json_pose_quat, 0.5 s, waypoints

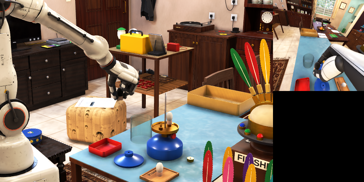R 581 120 1043, 10 35 -93, 97 -25 1, 7, tips 22 45 176, 22 83 179, 9 64 89, -15 61 79, -31 60 72. Camera -313 -1223 1549, 56 78 -29, 81 -59 0
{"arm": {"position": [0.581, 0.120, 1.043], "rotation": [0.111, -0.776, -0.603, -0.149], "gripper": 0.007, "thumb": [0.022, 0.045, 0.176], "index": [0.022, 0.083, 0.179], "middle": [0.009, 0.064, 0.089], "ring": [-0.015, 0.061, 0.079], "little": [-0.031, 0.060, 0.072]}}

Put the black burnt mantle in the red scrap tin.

{"arm": {"position": [0.536, 0.169, 1.031], "rotation": [0.145, -0.656, -0.730, -0.125], "gripper": 0.000, "thumb": [0.022, 0.052, 0.175], "index": [0.024, 0.073, 0.176], "middle": [0.009, 0.063, 0.089], "little": [-0.030, 0.060, 0.072]}}
